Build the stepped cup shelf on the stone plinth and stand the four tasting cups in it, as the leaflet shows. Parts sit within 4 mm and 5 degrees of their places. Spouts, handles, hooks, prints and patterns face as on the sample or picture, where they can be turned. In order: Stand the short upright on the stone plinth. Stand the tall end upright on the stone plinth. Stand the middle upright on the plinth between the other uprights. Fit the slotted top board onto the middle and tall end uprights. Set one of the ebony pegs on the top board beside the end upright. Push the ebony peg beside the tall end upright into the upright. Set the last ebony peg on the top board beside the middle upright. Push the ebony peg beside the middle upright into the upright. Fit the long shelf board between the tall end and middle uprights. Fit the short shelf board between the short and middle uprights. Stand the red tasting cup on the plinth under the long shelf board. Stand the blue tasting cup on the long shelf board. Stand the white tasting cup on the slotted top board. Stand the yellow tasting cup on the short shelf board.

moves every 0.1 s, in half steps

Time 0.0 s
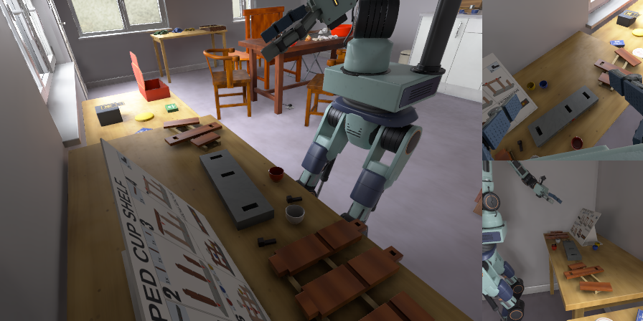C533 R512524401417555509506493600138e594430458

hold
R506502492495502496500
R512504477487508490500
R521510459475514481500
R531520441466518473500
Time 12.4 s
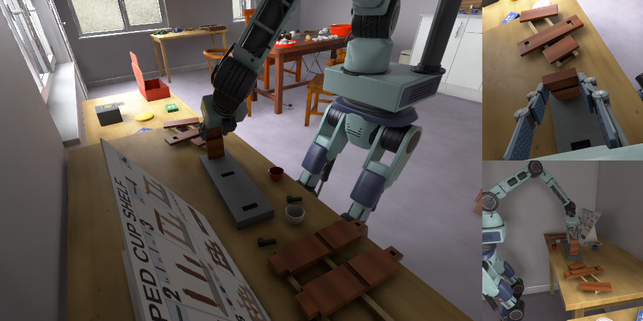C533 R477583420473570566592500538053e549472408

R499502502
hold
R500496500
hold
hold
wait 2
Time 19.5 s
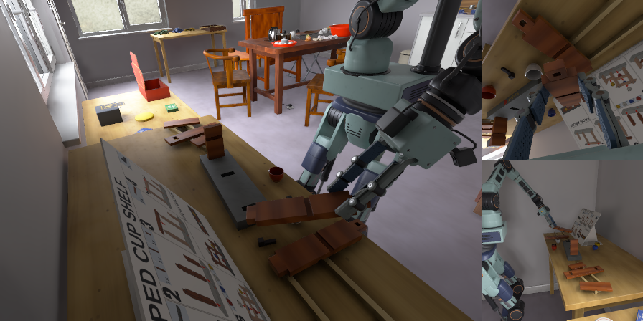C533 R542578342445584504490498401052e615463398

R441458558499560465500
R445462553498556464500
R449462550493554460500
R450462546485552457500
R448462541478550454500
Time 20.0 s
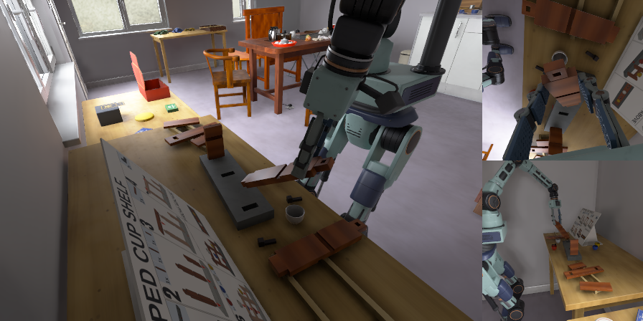C533 R528567357487598515442505419052e587455405

R450462538474548454500
R448462530465544455500
R447462523458542456500
R441460521451536462500
R440460520448534468500
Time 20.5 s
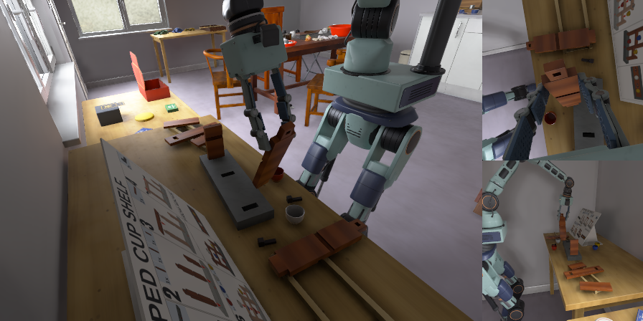C533 R513556364526593474417507444052e562450422

R438460518445530475500
R439468516447526482500
R451490514457520489500
R466512510470514494500
R483526504486508498500
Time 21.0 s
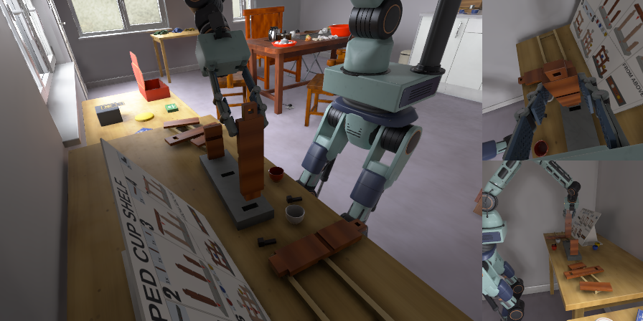C533 R500553368528571435408499460052e548450437

R496526500
R500518500
hold
hold
hold
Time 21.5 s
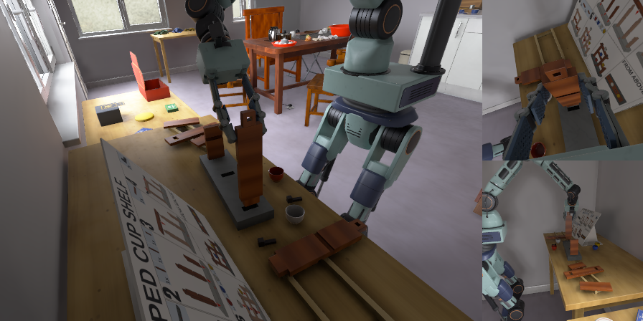C533 R500556368527571435408499460052e546452437

R499510508
R496522514
R495524513
R497520507
R501514503
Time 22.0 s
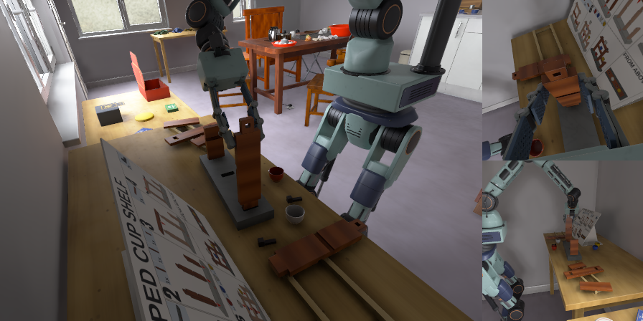C533 R499561370527571435408499460052e544454437

R502508501
R500508500
R500508500
R500506500
hold
R500504500
hold
R500506500
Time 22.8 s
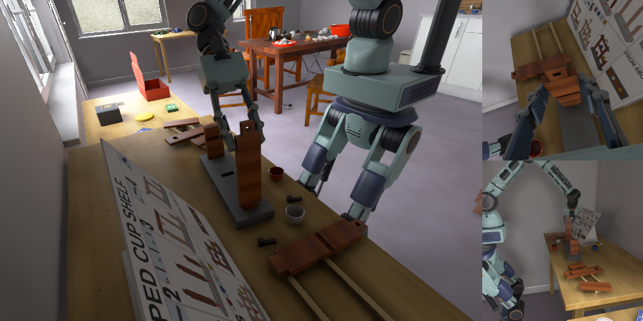C533 R499562370527571435408499460052e543454437

R500512500
R500520500
R500524500
R500526500
R501524498
